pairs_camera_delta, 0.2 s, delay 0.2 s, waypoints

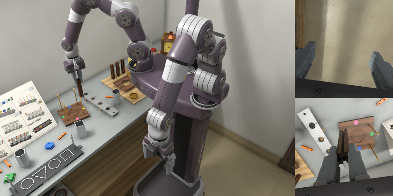R -373 -96 1366, 1 76 65, -83 37 -42, 19. L 40 232 922, 1 76 65, 74 43 -52, 94. Base. Camera 1108, -1 -76 -65

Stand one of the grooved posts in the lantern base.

R: position x=-13 y=-5 z=+18 rotation rx=+0.0 ry=-0.4 rz=-0.6 grip=-19 | L: position x=+0 y=-1 z=+0 rotation rx=+0.0 ry=+0.0 rz=+0.1 | base forward=+0 left=+0 turn_left=+0.0
